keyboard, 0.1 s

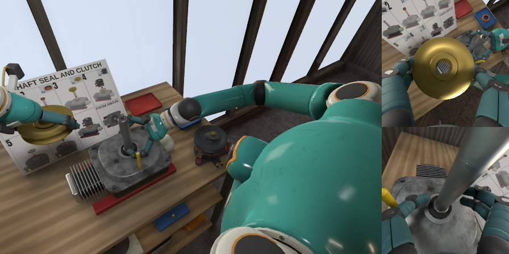R -174 547 452, -86 46 -23, -41 -34 85, 53, tips 0 -36 133, 12 34 134, -12 34 134. L -296 366 345, 1 85 53, 100 -1 0, 99, tips 0 56 146, 12 -59 147, -12 -61 147. Base. Camera 708, 5 71 70, 100 -7 0

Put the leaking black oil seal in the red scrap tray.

R> d1 f6 s2 L> x15
